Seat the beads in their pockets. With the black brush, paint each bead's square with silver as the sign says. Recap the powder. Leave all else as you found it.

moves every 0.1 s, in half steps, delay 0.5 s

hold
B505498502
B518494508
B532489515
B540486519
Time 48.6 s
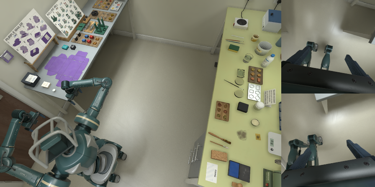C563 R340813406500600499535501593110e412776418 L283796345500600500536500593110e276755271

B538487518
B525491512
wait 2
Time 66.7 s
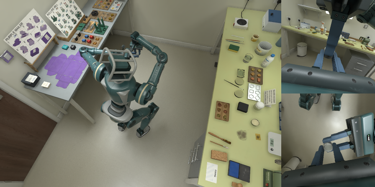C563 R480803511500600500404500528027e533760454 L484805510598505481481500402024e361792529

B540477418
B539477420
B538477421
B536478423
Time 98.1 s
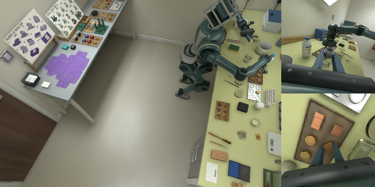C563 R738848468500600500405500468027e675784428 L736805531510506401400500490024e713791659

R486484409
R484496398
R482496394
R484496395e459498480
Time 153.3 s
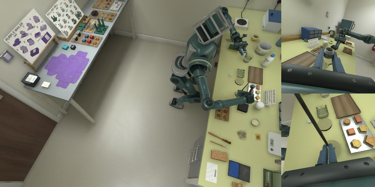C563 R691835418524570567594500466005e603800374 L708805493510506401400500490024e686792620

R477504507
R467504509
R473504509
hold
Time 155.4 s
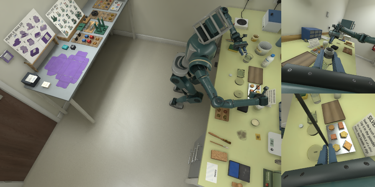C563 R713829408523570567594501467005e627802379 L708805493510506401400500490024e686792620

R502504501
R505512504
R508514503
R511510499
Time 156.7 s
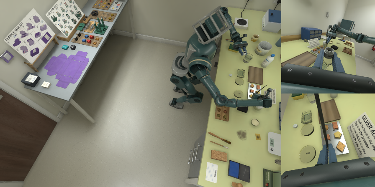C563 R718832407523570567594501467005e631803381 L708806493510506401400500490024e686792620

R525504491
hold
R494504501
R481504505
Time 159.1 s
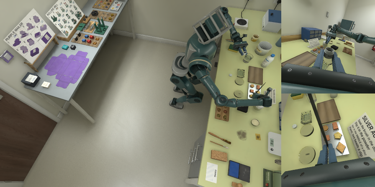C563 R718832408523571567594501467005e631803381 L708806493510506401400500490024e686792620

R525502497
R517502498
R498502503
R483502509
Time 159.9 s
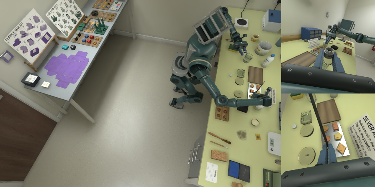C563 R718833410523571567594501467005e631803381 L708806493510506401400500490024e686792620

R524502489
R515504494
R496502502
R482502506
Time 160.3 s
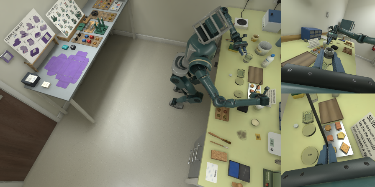C563 R715833411523571567594500467005e629803380 L708805493510506401400500490024e686792620

R475502509
R486502504
R507502498
R515498494
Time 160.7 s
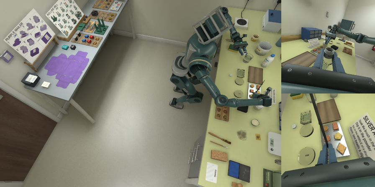C563 R719833410523571567594501467005e631803381 L708806493510506401400500490024e686792620

R510494497
R503488500
R500484500
R500486500
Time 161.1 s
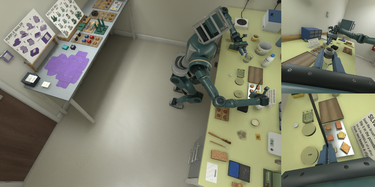C563 R715834411523571567594501467005e629804380 L708805493510506401400500490024e686792620

R500492500
R500498500
hold
hold
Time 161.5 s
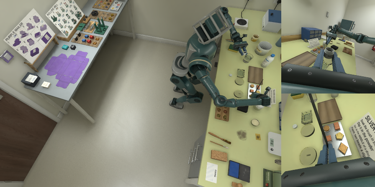C563 R717832410523571567594501467005e630803381 L708805492510506401400500490024e686792620

R494490501
R483482505
R457486512
R430496521501500498500
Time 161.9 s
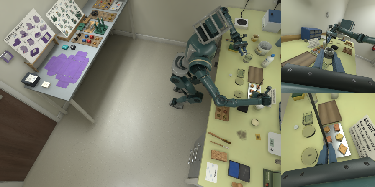C563 R717830410523571567594501467005e630802381 L708805493510506401400500490024e686792620

R410502526
R406506528503500500500
R427516524
R452526515
R477526507
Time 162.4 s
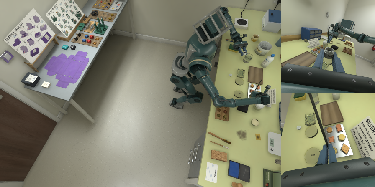C563 R710828412523571566594500467005e621802377 L708806493510506401400500490024e686792620

R493522502
R500512500
hold
R500500500501500498500
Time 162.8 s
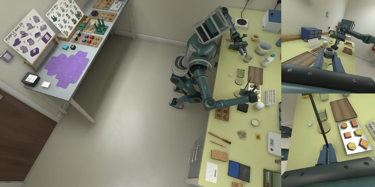C563 R693830417524570567594500466005e604801374 L708805493510506401400500490024e686792620

hold
hold
R496500499
R493500499
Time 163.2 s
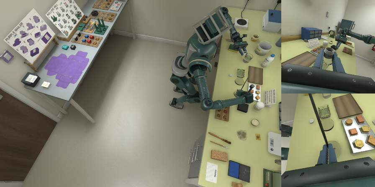C563 R691834418524570568594500466005e603801374 L708805492510506401400500490024e686792620

hold
hold
hold
R505502497
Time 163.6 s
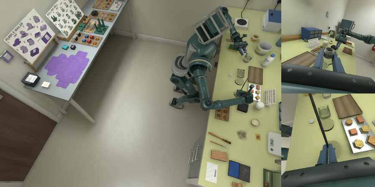C563 R691834418524569568594500466005e603801374 L708806493510506401400500490024e686792620

R518504494
R529506490
R536506487
R521504493
R489504504
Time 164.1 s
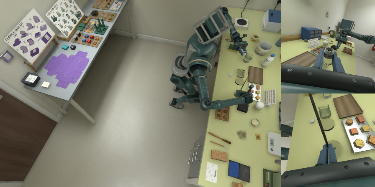C563 R690834418524569568594500466005e602801374 L708805493510506401400500490024e686792620

R466504511
R460504515
hold
R510502497
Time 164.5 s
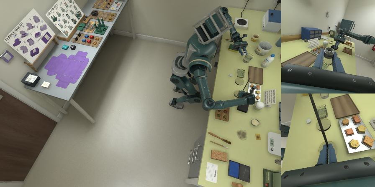C563 R696835416524569568594500467005e608803375 L708805493510506401400500490024e686792620

R533504488
R540504485
R523506490
R490506503
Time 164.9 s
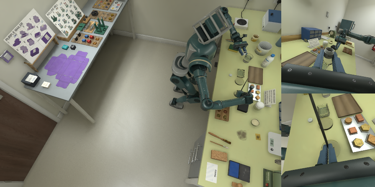C563 R690836418524569568594500466005e602802374 L708805493510506401400500490024e686792620

R467506512
R458504515
hold
R508502496
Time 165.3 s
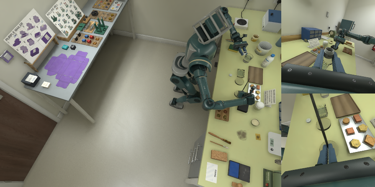C563 R696836416524569568594500467005e608804375 L708805493510506401400500490024e686792620

R532502489
R541504487
R523504493
R490504503
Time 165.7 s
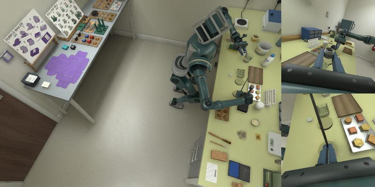C563 R690837418525569568594499466005e602802374 L708806493510506401400500490024e686792620

R470502509
R468502511
R481502508
R492502504
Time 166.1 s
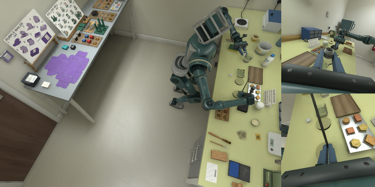C563 R696837416524569568594500467005e608804375 L708805493510506401400500490024e686792620

hold
R497502500
hold
R500496500
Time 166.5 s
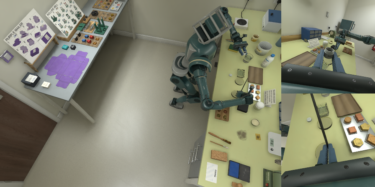C563 R691837417525569568594499466005e603803375 L708805493510506401400500490024e686792620

R500484500
R507468498
R521454493
R546458483
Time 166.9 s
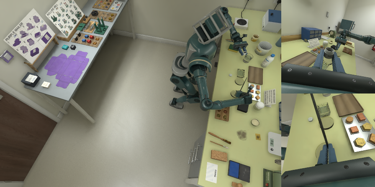C563 R691837418524569568594500466005e602802374 L708805493510506401400500490024e686792620

R575478470
R587496464
R586502466499500502500
R563508476
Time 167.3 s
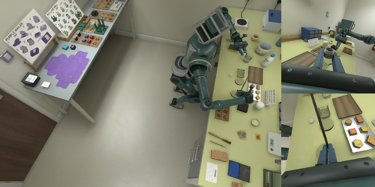C563 R693831417524569568594500467005e605802374 L708805493510506401400500490024e686792620

R537516486
R513516493
R504508498
R501502498
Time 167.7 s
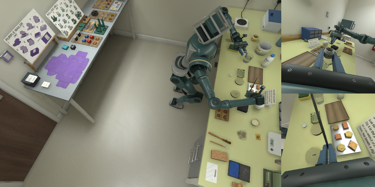C563 R710828410523569568594501467005e623803378 L708805492510506401400500490024e686792620

hold
hold
R500502500
R501508498
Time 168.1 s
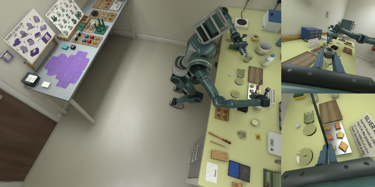C563 R715831408523570568594500467005e628804380 L708805493510506401400500490024e686792620

R505510497
R510508497
R514504496
R517502495
R508502496
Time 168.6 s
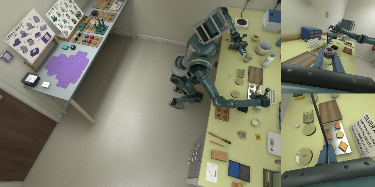C563 R715832408524570568594500467005e628804380 L708805493510506401400500490024e686792620

R492504504
R479504507
R475502509
R486502504
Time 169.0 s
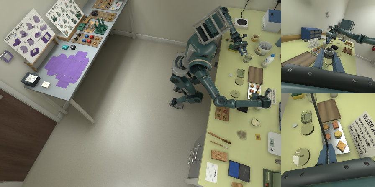C563 R718833407523570568594501467005e631804381 L708805493510506401400500490024e686792620

R507504498
R521504493
R525504491
R514504496
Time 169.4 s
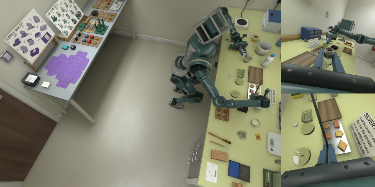C563 R714834408524570568594500467005e627805380 L708806492510506401400500490024e686792620

R493504502
R479504507
R475502509
R488504506
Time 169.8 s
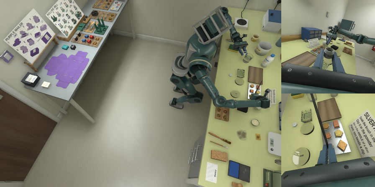C563 R717834407523570568594501467005e631805381 L708805493510506401400500490024e686792620

R507504501
R521504499
R527502498
R516502500
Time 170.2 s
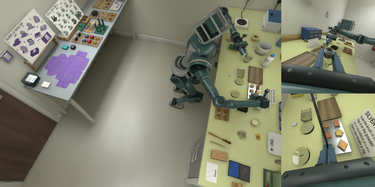C563 R714835408524570568594500467005e627805380 L708806492510506401400500490024e686792620

R495504503
R479504507
R475504509
R486504504
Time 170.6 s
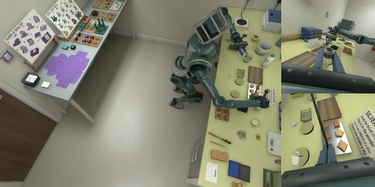C563 R718836408523570568594501467005e631806382 L708805493510506401400500490024e686792620

R507504498
R521504493
R525504491
hold
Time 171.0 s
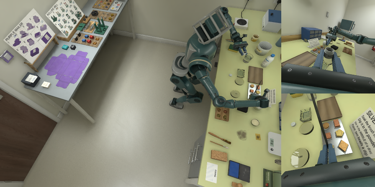C563 R715837409524570568594500467005e628806380 L708806493510506401400500490024e686792620

R496506502
R482504506
R473506509
R484504508
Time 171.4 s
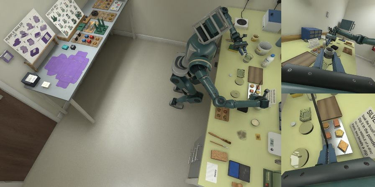C563 R718837408523570568594501467005e631806382 L708805493510506401400500490024e686792620

R503504502
R518504499
R528502497
R518502499
